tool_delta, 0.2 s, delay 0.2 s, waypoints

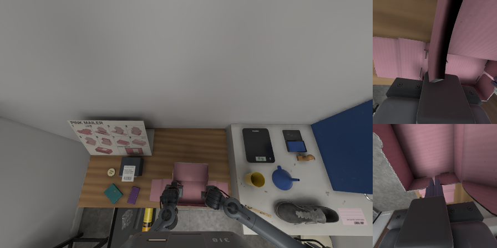R 124 883 -91, 0 100 1, 4 -1 100, 3. L -59 906 -57, 7 98 17, 100 -7 -5, 0. Base. Head 0 69. Camera 1747, 0 93 36, 100 0 0

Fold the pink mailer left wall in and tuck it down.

R499499506501500500504 L510511503500500500500 B500500500 E500500
